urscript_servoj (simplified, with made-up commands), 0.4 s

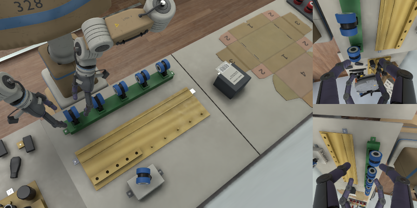R joints 68 45 -86 129 -65 -25 -18, 302 -151 156, 15 37 -91, -99 0 -17, 71, tips 0 -44 146, 0 44 146. L joints 71 -1 -90 99 -70 -31 -1, 303 -67 157, 16 -38 -91, 99 0 17, 70, tips 0 43 146, 0 -43 147. Torso joints 598. Base. Camera 746 -135 942, -33 34 -88, 58 81 9
right: servoj([1.1793, 0.7778, -1.5061, 2.2430, -1.1337, -0.4384, -0.3182])
right: rq_move(112)
right: set_thumb([0.000, -0.044, 0.146])
right: set_index([0.000, 0.044, 0.146])
left: servoj([1.2384, -0.0180, -1.5650, 1.7306, -1.2294, -0.5362, -0.0157])
left: rq_move(113)
left: set_thumb([0.000, 0.043, 0.146])
left: set_index([0.000, -0.043, 0.147])
set_torso([0.598])
set_base([0.000, 0.000, 0.0000])

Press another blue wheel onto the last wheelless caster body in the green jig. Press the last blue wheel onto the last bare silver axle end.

right: servoj([1.1838, 0.7790, -1.5052, 2.2480, -1.1376, -0.4457, -0.3164])
right: set_thumb([0.000, -0.044, 0.145])
right: set_index([0.000, 0.043, 0.146])
left: servoj([1.2423, -0.0154, -1.5665, 1.7362, -1.2317, -0.5407, -0.0174])
left: set_thumb([0.000, 0.044, 0.146])
left: set_index([0.000, -0.044, 0.147])
set_base([0.000, 0.000, 0.0001])
